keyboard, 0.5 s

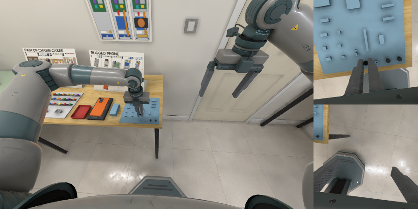R 255 294 320, 0 100 0, 100 0 -5, 128. L -102 524 386, 0 100 0, 100 0 -5, 11. Base. Camera 1381, 0 75 66, 100 0 0

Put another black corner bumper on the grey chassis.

L> a95 r15 w58 x2
